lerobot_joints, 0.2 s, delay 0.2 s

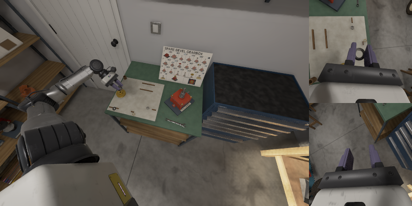R joints 58 73 -64 92 -52 85 -91, 446 -394 1153, -19 71 -68, 97 26 0, 44. L joints -38 59 38 98 114 -82 96, 309 536 1076, 27 -69 -67, -93 -36 0, 24. Torso joints 584. Base. Head 49 61. Camera 202 49 1635, 32 37 -87, 75 -66 0
{"right_j1.pos": 57.6, "right_j2.pos": 73.0, "right_j3.pos": -63.6, "right_j4.pos": 92.5, "right_j5.pos": -51.7, "right_j6.pos": 85.1, "right_j7.pos": -91.4, "right_grip.pos": 46, "left_j1.pos": -38.5, "left_j2.pos": 59.2, "left_j3.pos": 38.5, "left_j4.pos": 98.2, "left_j5.pos": 113.6, "left_j6.pos": -82.1, "left_j7.pos": 96.3, "left_grip.pos": 25, "t1.pos": 583.9, "forward.pos": 0.0, "left.pos": 0.0, "turn_left.pos": 0.0, "pan.pos": 48.9, "tilt.pos": 60.8}

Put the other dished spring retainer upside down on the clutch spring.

{"right_j1.pos": 57.5, "right_j2.pos": 73.0, "right_j3.pos": -63.6, "right_j4.pos": 92.6, "right_j5.pos": -51.7, "right_j6.pos": 85.1, "right_j7.pos": -91.4, "right_grip.pos": 46, "left_j1.pos": -38.6, "left_j2.pos": 59.2, "left_j3.pos": 38.6, "left_j4.pos": 98.1, "left_j5.pos": 113.6, "left_j6.pos": -82.3, "left_j7.pos": 96.3, "left_grip.pos": 17, "t1.pos": 583.9, "forward.pos": 55.7, "left.pos": 38.7, "turn_left.pos": 10.3, "pan.pos": 48.8, "tilt.pos": 60.8}
